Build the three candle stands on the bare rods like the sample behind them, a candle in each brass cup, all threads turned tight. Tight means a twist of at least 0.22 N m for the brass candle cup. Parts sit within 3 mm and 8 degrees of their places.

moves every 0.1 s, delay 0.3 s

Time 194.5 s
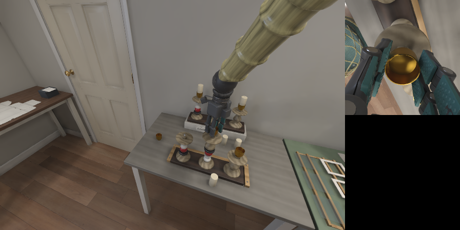C535 R549604370500600500588500547039e553465282

R502501499499442500500e553500504
R501500500500439500500
R499499500500440500500e558506504
R498499500500440500500
R500500501500441500500e556514505
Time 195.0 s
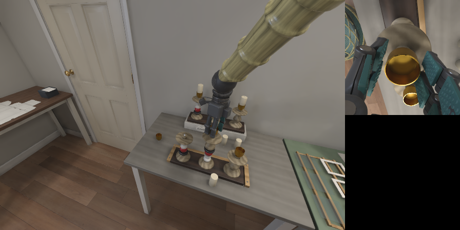C535 R548604370500600500555500583049e563465283

R501500500499441500500
R500500500499440500500e554521507
R499500500500440500500
R499500499500440500500e550525508
R500500499499440500500
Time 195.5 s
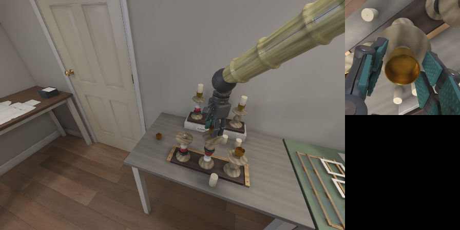C535 R549604370500600500449500586049e593473286

R500500500499441500500e542529509
R499500501500441500500
R499500500500442500500e535529508
R499500499500443500500
R500501500499443500500e528529507
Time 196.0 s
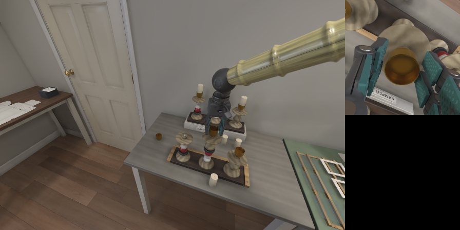C535 R549604370500600500400500491049e616487290

R500500500499443500500
R500500500500444500500e522526506
R499500500500446500500
R499501500500446500500e517524507
R499500500500446500500
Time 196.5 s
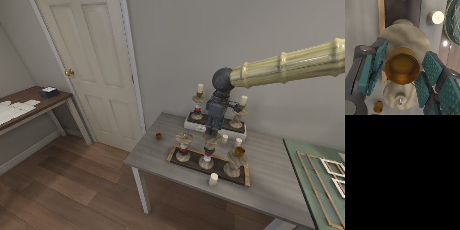C535 R549604370500600500451500413049e628500293

R500500500500445500500e515524505
R500500499500445500500
R500500499500446500500e512522505
R499500500500446500500
R499501500500447500500e508519506
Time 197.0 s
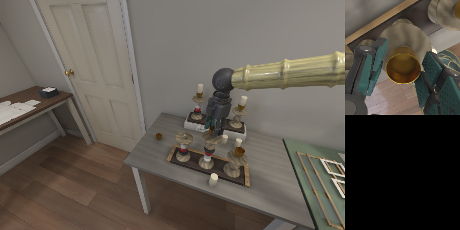C535 R549604370500600500557500418049e639514297

R500500500500447499500
R500500500500447500500e508518504
R500500500500448500500e507519504
R499500500500448500500
R499499500500462500500e504512503
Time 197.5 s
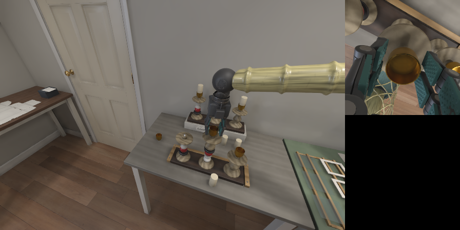C535 R549604370500600500600500494049e642522299

R499500500500482500500
R500500500
hold
R500500500500501500460
R500500500500514500460
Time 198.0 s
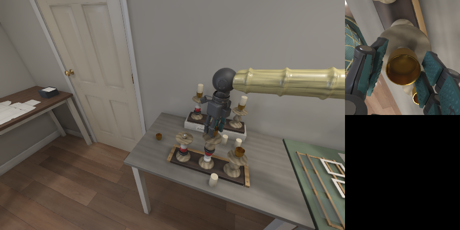C535 R549604370500600500583500555049e645530301

R500500500500534500460e496489498
R499500499500548500490
R499500500500552500490e493484497
R499500500500553500490
R499500500500554500500e492484497
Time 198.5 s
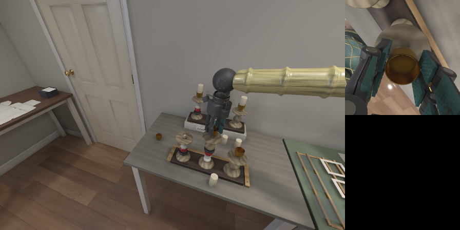C535 R549604370500600500599500515040e644526300

R499500500500554500500
R499500500500554500500e490482496
R499500500500554500500
R499500500500555500500e488480495
R499500500500555500500
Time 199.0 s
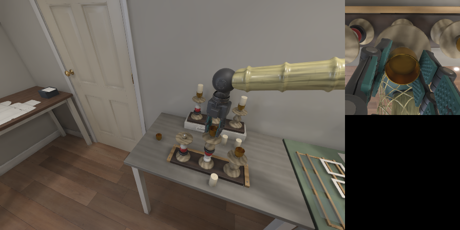C535 R549604370500600500573500432039e640518298

R499500500500554500500e486479495
R499500500500554500500
R499500500500555500500e483476495
R499500500500556500500
R499500500500557500500e478475494
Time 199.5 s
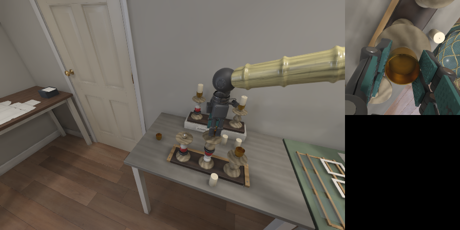C535 R549604370500600500481500402039e634507295

R499500500500557500500
R499500500500558500500e471473493
R499500500500559500500
R499500500500559500500e464471493
R499500500500560499500e461472493
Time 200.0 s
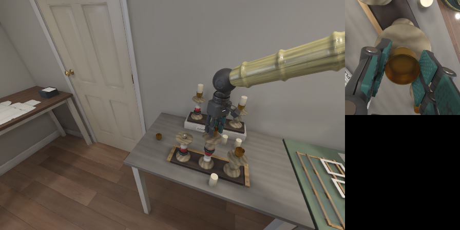C535 R549604370499600500402499479039e620490291

R499500500500559499500
R499501500499560499500
R499501500499560499500e449476494
R499501500500560499500
R499501500500560499500e445481494
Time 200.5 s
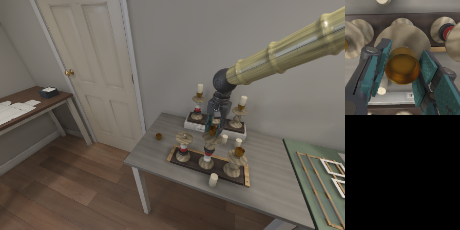C535 R549604370499600500438499578039e598475287

R499501500499560499500
R499501500499560499500e443488496
R499501500500560499500
R499501500500560499500e442495497
R499501500500560499500
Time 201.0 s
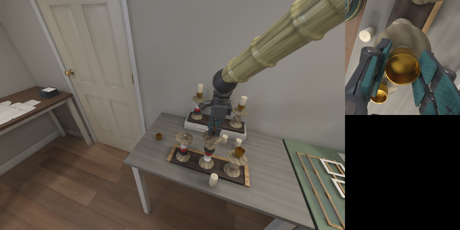C535 R549604370499600500544500590039e570466283

R499501500500552499510
R499501500500512499500e486500500
R500500500500468499500
R503500499500447500500e548500502
R502500499500443500500e553503503
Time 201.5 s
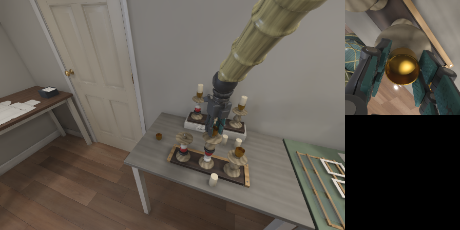C535 R549604370500600500597500524045e548465282

R498499500500443499500
R498499501500443499500e552510505
R500500500500444500500
R501501500499445501500e553516507
R500500500499444500500
